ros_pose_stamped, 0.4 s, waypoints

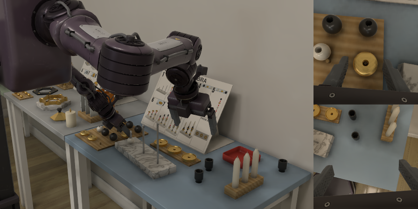R 392 -345 270, 41 13 -90, 29 -96 0, 110. L 510 191 33, 60 -1 -80, -1 -100 0, 58. Base. Camera -353 -1063 709, 60 72 -34, 77 -64 0
right_pose: {position: {x: 0.3923, y: -0.3453, z: 0.2698}, orientation: {x: -0.965, y: -0.144, z: -0.218, w: 0.034}}
right_gripper: {position: 0.1100}
left_pose: {position: {x: 0.5104, y: 0.1915, z: 0.0325}, orientation: {x: 0.949, y: -0.006, z: 0.316, w: 0.002}}
left_gripper: {position: 0.0578}
base: {forward: 0.0000, left: 0.0000, turn_left: 0.000}

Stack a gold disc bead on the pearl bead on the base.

right_pose: {position: {x: 0.3917, y: -0.3452, z: 0.2703}, orientation: {x: -0.964, y: -0.144, z: -0.219, w: 0.034}}
left_pose: {position: {x: 0.5167, y: 0.1919, z: 0.0235}, orientation: {x: 0.948, y: -0.005, z: 0.318, w: 0.005}}
left_gripper: {position: 0.0378}
base: {forward: 0.0001, left: 0.0000, turn_left: 0.000}
